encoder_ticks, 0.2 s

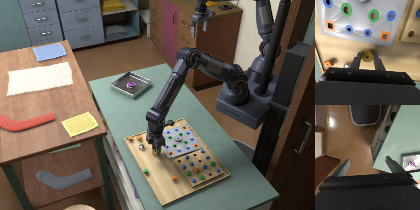R joints -33 32 5 75 -19 86 41, 446 -1 309, 0 0 -100, 0 100 0, 110. L joints 57 39 -36 75 24 54 -25, 158 710 29, 0 0 -100, -93 36 0, 37. Torso joints 562. Base. Camera -536 1451 1157, 52 -57 -64, -74 -67 -1
1673,2412,2108,2904,1837,3025,2517,110,2700,2489,1639,2898,2323,2658,1759,37,562,0,0,2048

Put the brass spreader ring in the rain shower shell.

1673,2412,2108,2905,1837,3024,2517,110,2684,2460,1628,2899,2306,2686,1771,27,562,0,0,2048
